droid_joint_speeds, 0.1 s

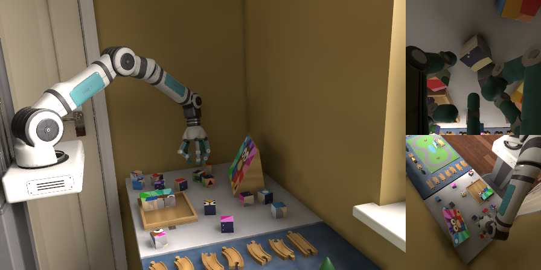R joints -34 57 69 -13 65 100, 608 302 92, -4 -28 -96, 51 -83 22, 45, tips 0 -47 146, 26 -8 108, 13 18 147, -13 18 147, -25 -8 108. Torso joints 632. Base. Camera 258 -1185 631, 24 93 -27, 96 -26 -6

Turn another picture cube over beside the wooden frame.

[-0.01, 0.04, -0.06, 0.00, 0.02, 0.00, 0.71, 0.000, 0.000, 0.000, 0.000, 0.000, 0.000, 0.000, 0.000, 0.000, 0.000, 0.000, 0.000, 0.000, 0.000, 0.000, 0.000, 0.000, 0.000, 0.00]
